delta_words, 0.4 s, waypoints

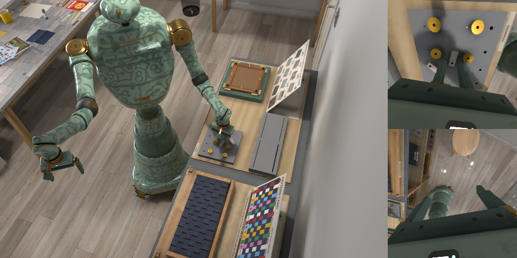R -576 1108 660, 1 100 1, -97 1 -24, 110. L 74 1442 1053, -1 100 -1, -86 0 51, 28. Base. Camera 1510, -5 79 62, 100 6 0

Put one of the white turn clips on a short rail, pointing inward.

R right 0 L down 25 away 2 tipaway 0 B500500500
